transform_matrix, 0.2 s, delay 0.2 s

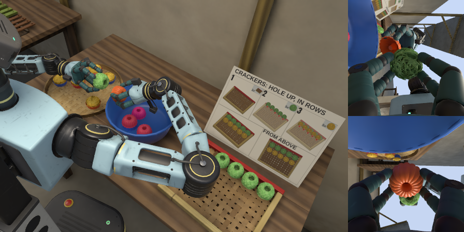R 372 -126 201, 5 85 -52, -100 6 1, 43, tips 19 -29 130, 19 30 131, -19 30 131, -19 -29 131. L 371 -31 231, -6 -99 8, 1 8 100, 38, tips 19 27 130, 19 -28 131, -19 -28 131, -19 29 131. Base. Camera -223 -549 908, 62 22 -75, 40 -91 6
right matrix: -0.036 -0.998 0.050 0.372 -0.516 0.061 0.854 -0.126 -0.856 0.005 -0.518 0.201; gripper: 0.043; thumb: 0.019 -0.029 0.130; index: 0.019 0.030 0.131; middle: -0.019 0.030 0.131; ring: -0.019 -0.029 0.131
left matrix: 0.998 0.009 -0.062 0.371 -0.063 0.083 -0.995 -0.031 -0.003 0.997 0.083 0.231; gripper: 0.038; thumb: 0.019 0.027 0.130; index: 0.019 -0.028 0.131; middle: -0.019 -0.028 0.131; ring: -0.019 0.029 0.131
base: 0.000 0.000 0.000

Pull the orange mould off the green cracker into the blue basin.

right matrix: -0.045 -0.998 0.040 0.378 -0.772 0.060 0.632 -0.153 -0.634 -0.003 -0.774 0.174; gripper: 0.028; thumb: 0.019 -0.022 0.129; index: 0.019 0.017 0.128; middle: -0.019 0.017 0.128; ring: -0.019 -0.016 0.128
left matrix: 0.998 0.008 -0.062 0.371 -0.063 0.083 -0.995 -0.031 -0.003 0.997 0.084 0.231; gripper: 0.024; thumb: 0.019 0.020 0.129; index: 0.019 -0.016 0.128; middle: -0.019 -0.016 0.128; ring: -0.019 0.015 0.128
